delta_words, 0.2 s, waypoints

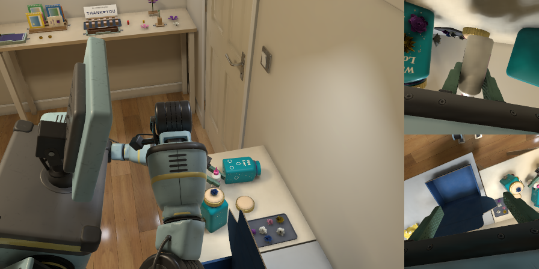R -55 662 574, 0 100 0, -12 0 99, 110. L 76 1054 945, 84 24 -49, 51 -2 86, 35. Base. Camera 1139, 0 65 76, 100 -1 0

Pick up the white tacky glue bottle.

R right 0 L left 12 up 19 away 1 tipaway 8 cw 1 tipright 3 close 2 B500500500
